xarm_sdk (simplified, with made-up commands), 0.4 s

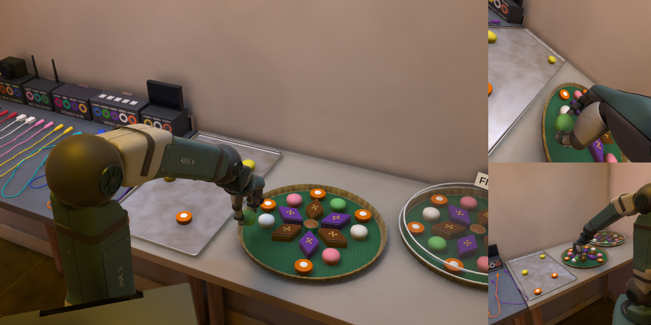R 389 -292 77, 4 3 -100, 68 -73 0, 19, tips 15 23 124, 15 71 125, 7 43 69. Base. Camera -579 -85 849, 82 -17 -54, -22 -97 -3
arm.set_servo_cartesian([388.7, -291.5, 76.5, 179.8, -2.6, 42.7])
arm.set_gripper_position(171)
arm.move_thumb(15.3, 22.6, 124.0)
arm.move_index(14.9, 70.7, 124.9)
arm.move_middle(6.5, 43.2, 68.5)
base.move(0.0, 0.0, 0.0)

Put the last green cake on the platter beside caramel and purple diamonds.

arm.set_servo_cartesian([323.8, -343.5, 62.9, 180.2, -2.4, 32.1])
arm.set_gripper_position(41)
arm.move_thumb(15.4, 25.2, 123.5)
arm.move_index(15.1, 67.9, 124.4)
arm.move_middle(6.5, 43.2, 68.4)
